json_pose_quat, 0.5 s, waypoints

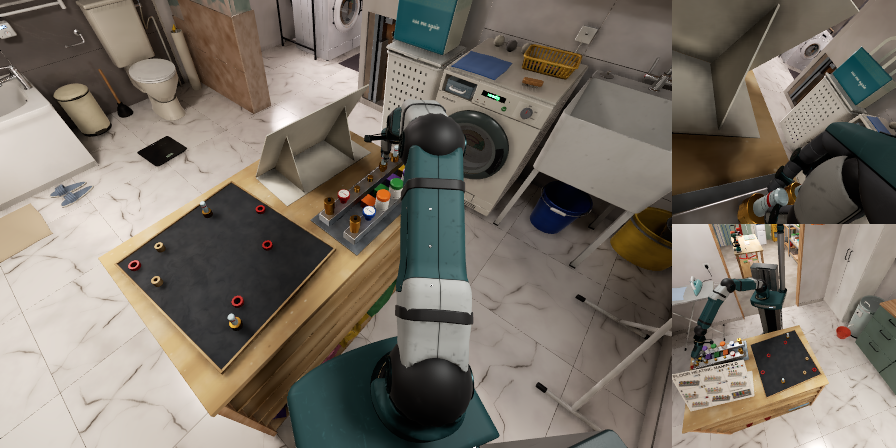R 740 -266 108, 0 0 -100, 92 -38 0, 2, tips 11 35 124, 21 57 125, 6 45 69. Base. Head -18 52. Camera 12 149 778, 59 -19 -79, -31 -95 0
{"arm": {"position": [0.740, -0.266, 0.108], "rotation": [0.000, 0.831, 0.556, 0.000], "gripper": 0.002, "thumb": [0.011, 0.035, 0.124], "index": [0.021, 0.057, 0.125], "middle": [0.006, 0.045, 0.069]}, "base": [0.000, 0.000, 0.000], "head": [-0.317, 0.904]}

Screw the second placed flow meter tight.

{"arm": {"position": [0.739, -0.266, 0.108], "gripper": 0.007, "thumb": [0.018, 0.030, 0.124], "index": [0.015, 0.062, 0.125]}}
